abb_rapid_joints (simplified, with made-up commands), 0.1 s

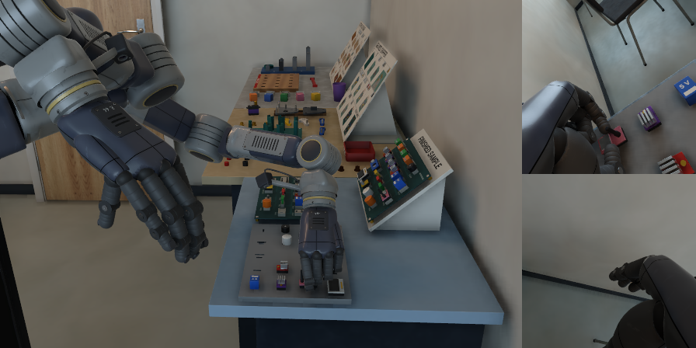R joints -46 100 52 127 -88 -97 -62, 370 -291 1098, 0 0 -100, 94 -34 0, 96, tips 15 -12 123, 21 106 124, 4 106 125, -13 107 122, -28 104 102. L joints 25 56 -68 65 86 -71 -62, 532 32 816, 0 -7 -100, -3 100 -7, 5, tips 18 -31 107, 18 -60 108, 6 -43 71, -10 -40 63, -21 -39 57. Torso joints 542. Base. Camera 546 -759 1355, -11 92 -38, 99 11 -3
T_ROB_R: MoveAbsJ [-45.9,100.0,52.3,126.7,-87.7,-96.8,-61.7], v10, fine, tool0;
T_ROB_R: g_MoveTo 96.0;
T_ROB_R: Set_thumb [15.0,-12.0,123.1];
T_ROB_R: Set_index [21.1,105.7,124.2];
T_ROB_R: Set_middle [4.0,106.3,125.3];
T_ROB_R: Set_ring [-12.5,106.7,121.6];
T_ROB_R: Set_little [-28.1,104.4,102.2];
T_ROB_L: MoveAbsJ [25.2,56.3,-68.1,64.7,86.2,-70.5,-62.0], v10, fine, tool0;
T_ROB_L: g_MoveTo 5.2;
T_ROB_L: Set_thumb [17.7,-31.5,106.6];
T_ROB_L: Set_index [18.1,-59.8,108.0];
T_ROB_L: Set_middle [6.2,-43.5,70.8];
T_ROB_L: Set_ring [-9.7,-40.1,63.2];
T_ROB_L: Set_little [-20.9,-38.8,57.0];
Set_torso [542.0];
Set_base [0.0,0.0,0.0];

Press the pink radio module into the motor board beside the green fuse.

T_ROB_L: MoveAbsJ [26.2,58.0,-68.8,66.6,87.2,-71.0,-59.8], v80, fine, tool0;
T_ROB_L: g_MoveTo 0.0;
T_ROB_L: Set_thumb [17.7,-35.5,104.6];
T_ROB_L: Set_index [19.1,-52.8,105.0];
T_ROB_L: Set_middle [6.2,-43.4,68.5];
T_ROB_L: Set_ring [-9.7,-40.1,60.2];
T_ROB_L: Set_little [-20.9,-39.9,55.0];
